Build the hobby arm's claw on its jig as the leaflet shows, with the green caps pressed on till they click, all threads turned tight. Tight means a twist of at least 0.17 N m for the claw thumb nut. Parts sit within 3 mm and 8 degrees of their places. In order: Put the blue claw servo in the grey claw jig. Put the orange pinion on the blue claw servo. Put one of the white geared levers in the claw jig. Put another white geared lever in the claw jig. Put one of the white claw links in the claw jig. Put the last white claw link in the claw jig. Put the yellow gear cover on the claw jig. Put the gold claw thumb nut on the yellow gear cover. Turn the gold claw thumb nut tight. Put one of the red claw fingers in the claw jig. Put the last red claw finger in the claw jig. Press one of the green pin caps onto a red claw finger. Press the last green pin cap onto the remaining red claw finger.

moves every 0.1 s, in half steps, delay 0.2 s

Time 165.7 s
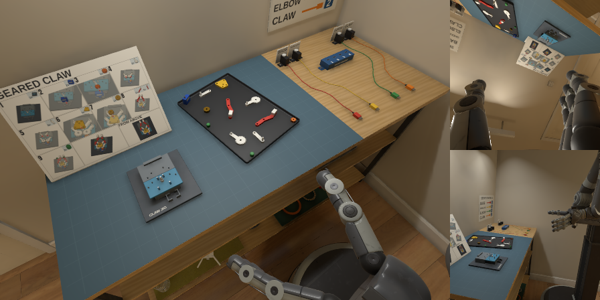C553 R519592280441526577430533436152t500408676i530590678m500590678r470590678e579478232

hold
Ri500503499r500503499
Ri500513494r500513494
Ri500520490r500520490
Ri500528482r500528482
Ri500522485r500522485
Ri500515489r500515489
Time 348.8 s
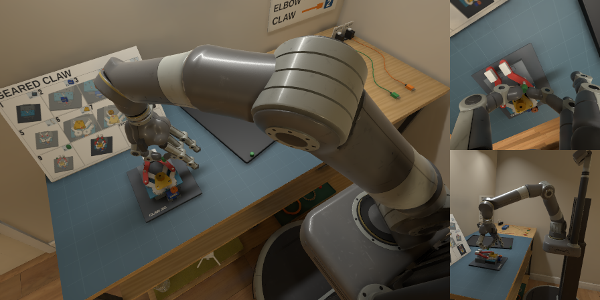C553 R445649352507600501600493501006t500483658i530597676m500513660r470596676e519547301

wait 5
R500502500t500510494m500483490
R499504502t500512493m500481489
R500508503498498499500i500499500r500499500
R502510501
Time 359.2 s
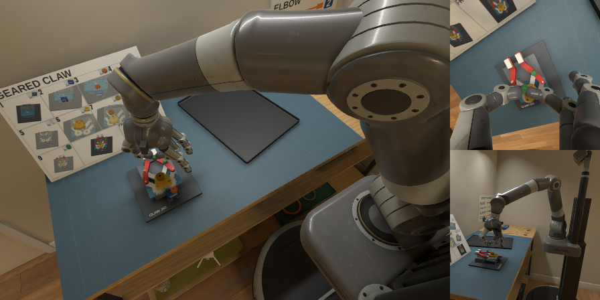C553 R440640347487599507599513503006t500483659i530594676m500512660r470595676e535535299

R468532494494502476500
R483538496496500486500
R494526498
R499514502
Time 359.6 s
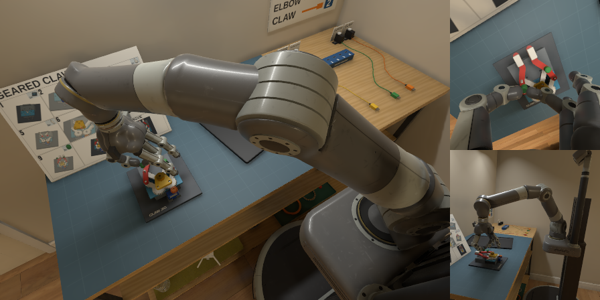C553 R432646344509600502600491501006t500483659i530594676m500512660r470595676e514552302

R502506501
hold
hold
hold
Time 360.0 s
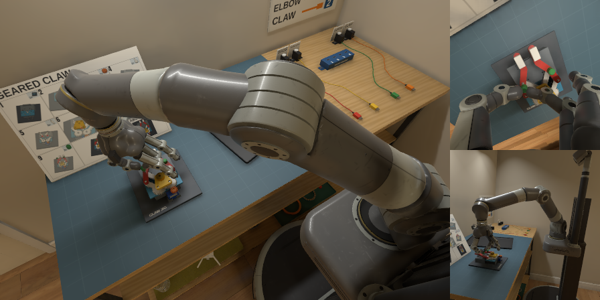C553 R431649344510599502599490502006t500483659i530594676m500512660r470595676e511556303

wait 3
Rt500511493i500501500m500484491r500501500
R500504503t500512492m500482489
R500508503t500513492m500481489r500499500
R499510502498500499500
R500510500
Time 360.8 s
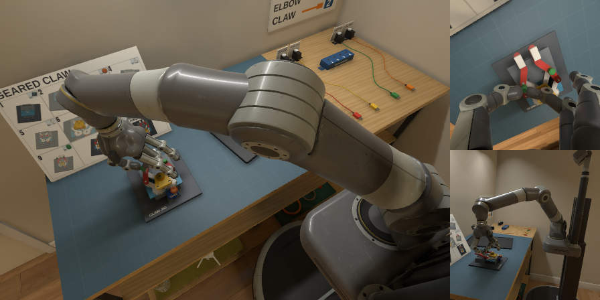C553 R431649344510599502600490502006t500483659i530595676m500512660r470596676e511556303

R500510500
R500508500
R500508500
R500510500
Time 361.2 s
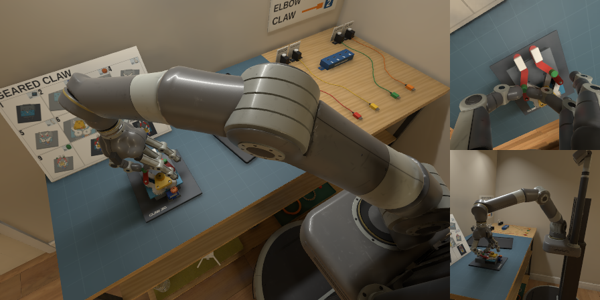C553 R431652344511599501599489502005t500484659i530595676m500512661r470594676e510557304

R500514500
R501516498
hold
hold
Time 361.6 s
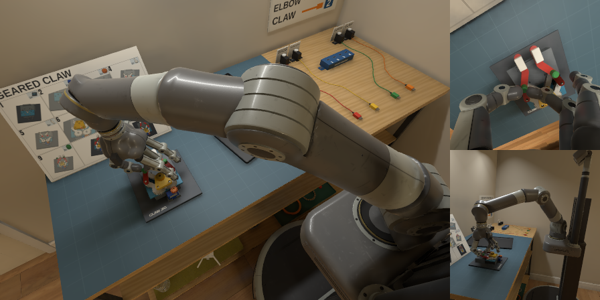C553 R431652344510599501599490502006t500484658i530595676m500513660r470594676e510557304

R501506498
R501500498t500509495m500484492
R500498500t500503498m500494497
Rt500499500m500501500
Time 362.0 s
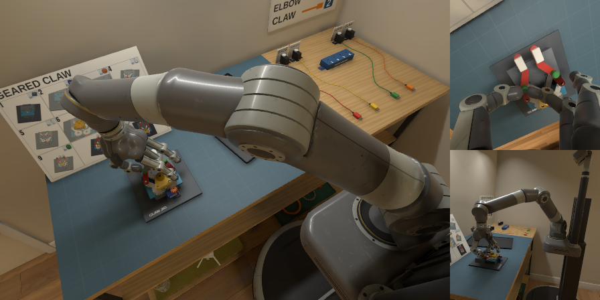C553 R431653344510599501599490502006t500484658i530595676m500513661r470594676e510557303

Rt500498500m500502500
Rt500496500m500504500
Rt500497500i500504498m500505500r500504498
Ri500515492m500503499r500515492
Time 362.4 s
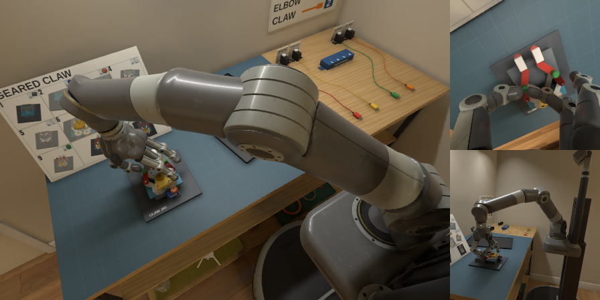C553 R431653344510599501599490502006t500483658i530595676m500513661r470594676e510557304

Ri500520488r500522488
R503494500i500520488r500521488
R503488500t500496500i500516489m500503500r500513491
R500472500t500488500i500510492m500512500r500509492
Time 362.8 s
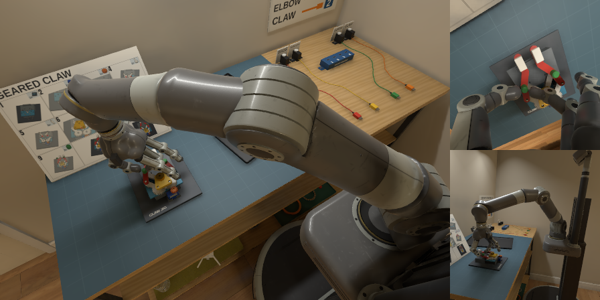C553 R431653344510599501599490502013t500481658i530607670m500517660r470606670e510557304

R500458500t500484500i500505495m500516500r500505495
R503448500500500503500i500503497r500507494
R508444499502500507500
R522440495504500517500
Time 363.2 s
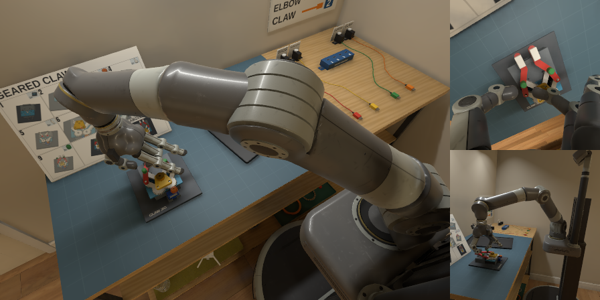C553 R431647344510599501599490502030t500472658i530621661m500526660r470617663e512555304

R535442490506500526500r500504496
R544446488507500532500i500505496e605414469
R547452488507500535500e617420477
R547458488509500536500r500504496
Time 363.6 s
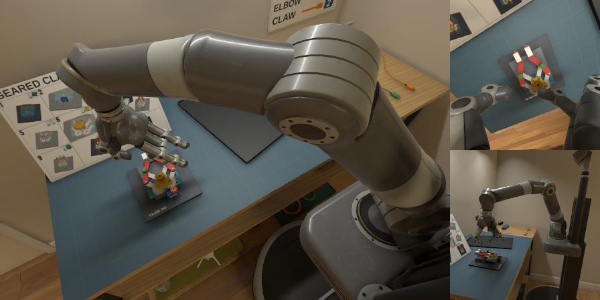C553 R435634343497600504600503502045t500465657i530621660m500533660r470623659e525542300

R549460489509500536500i500501499r500503497
R549464489509498536500
R546474489507498535500
R540486490507500532500r500503497
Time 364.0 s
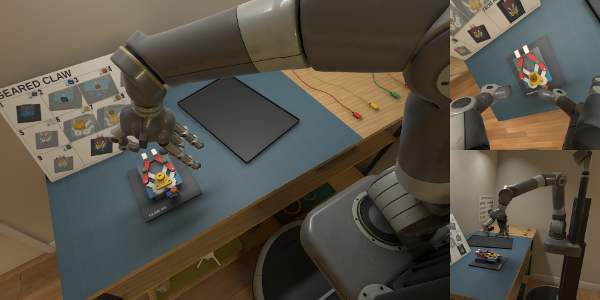C553 R445624341469595510595531503046t500464658i530625656m500534660r470621660e552526298

R525496492506500521500
R512498495502500510500r500503497
R503500497
Rr500503497
